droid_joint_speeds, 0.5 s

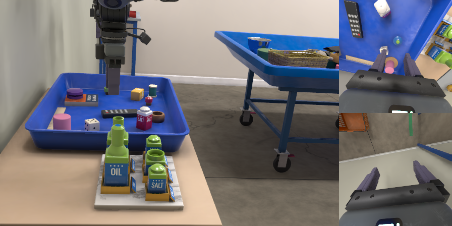R joints -1 -1 39 93 -15 -92 -24, 351 -469 167, 0 0 -100, 0 100 0, 94. L joints -19 44 -6 105 -72 -50 100, 256 368 152, 0 0 -100, -15 99 0, 49. Torso joints 714. Base. Camera 220 1375 441, -12 -94 -33, -99 10 8

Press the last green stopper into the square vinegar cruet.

[0.00, 0.00, 0.00, 0.00, 0.00, 0.00, 0.00, 0.00, 0.32, -0.43, -0.46, -0.07, -0.06, -0.49, 0.17, 0.48, 0.000, 0.000, 0.000, 0.000]
